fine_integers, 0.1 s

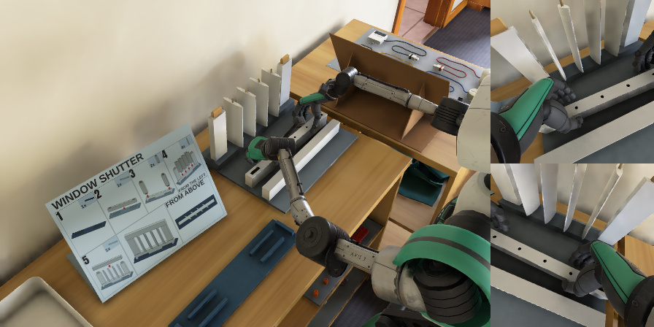R 662 -296 53, -13 35 -93, 99 0 -13, 41, tips 15 19 125, 21 75 125, 4 74 126, -12 75 122, -27 77 109. L 667 -100 57, -1 -34 -94, -100 5 0, 41, tips 15 -19 125, 21 -75 126, 4 -75 126, -12 -76 122, -28 -78 109. Base. Camera 39 787 1174, 43 -54 -72, -78 -63 0
66187,-29589,5333,-19958,-19508,-2190,4065,1490,1907,12457,2098,7501,12538,410,7444,12583,-1237,7533,12172,-2746,7732,10934,66741,-10007,5696,19792,-20812,3509,4141,1533,-1890,12475,2095,-7527,12551,410,-7536,12554,-1241,-7631,12165,-2782,-7782,10935,0,0,0

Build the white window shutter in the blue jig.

66137,-29662,4882,-19978,-19515,-2193,4077,1476,1881,12459,2092,7497,12608,411,7376,12511,-1239,7502,12169,-2742,7717,10935,66707,-9990,5207,19797,-20809,3528,4178,1544,-1863,12479,2092,-7543,12553,412,-7492,12508,-1243,-7615,12162,-2782,-7848,10953,-2,2,0
